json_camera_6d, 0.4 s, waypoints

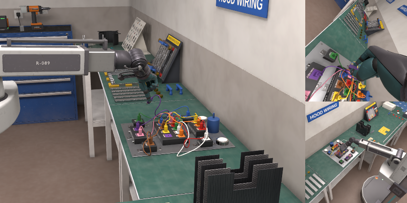R -12 -14 1648, 30 90 31, 2 -33 94, 0, tips 18 37 122, 16 60 122, 7 32 70, -8 28 64, -17 31 56. Base. Camera 678, 0 -95 -33
{"arm": {"position": [-0.012, -0.014, 1.648], "rotation": [-0.953, 0.276, 0.122, 0.024, -0.333, 0.943], "gripper": 0.000, "thumb": [0.018, 0.037, 0.122], "index": [0.016, 0.060, 0.122], "middle": [0.007, 0.032, 0.070], "ring": [-0.008, 0.028, 0.064], "little": [-0.017, 0.031, 0.056]}, "base": [0.000, 0.000, 0.000]}

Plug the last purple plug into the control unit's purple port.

{"arm": {"position": [0.020, 0.018, 1.589], "rotation": [-0.752, 0.657, -0.053, -0.331, -0.307, 0.892], "gripper": 0.000, "thumb": [0.019, 0.047, 0.118], "index": [0.018, 0.051, 0.120], "middle": [0.007, 0.033, 0.070], "ring": [-0.008, 0.029, 0.063], "little": [-0.016, 0.031, 0.057]}, "base": [0.000, 0.000, 0.000]}
